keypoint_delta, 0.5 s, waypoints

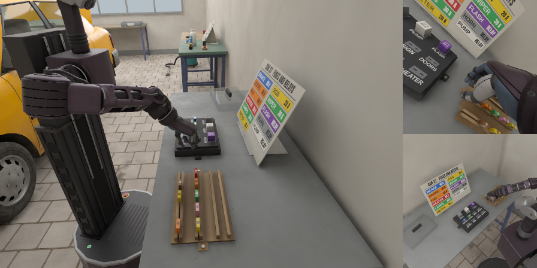R -57 433 655, 0 100 1, 100 0 4, 20, tips 12 23 105, 20 56 105, 5 56 105, -8 34 55, -18 33 50. Base. Camera 526, -1 51 86, 100 2 0

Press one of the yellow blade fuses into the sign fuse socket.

R485534339495499499504500499t500500500i500500501m500500501r500500500l500500500
